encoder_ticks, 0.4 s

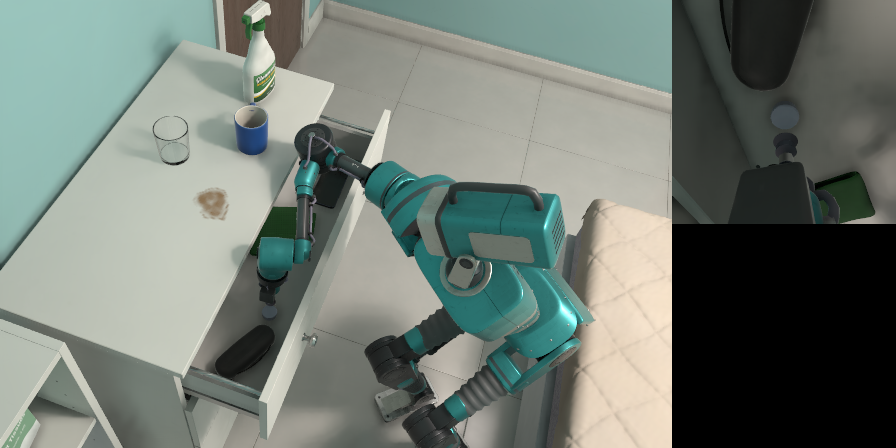R joints 103 72 -83 136 71 -80 15, 409 -252 56, 6 4 -100, 76 -65 1, 40. Torso joints 229. Camera 709 462 1405, -32 -51 -80, -89 44 8
3222,2870,1098,3591,2861,1134,2217,40,229

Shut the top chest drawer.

3362,2859,1196,3666,3043,966,2263,40,228
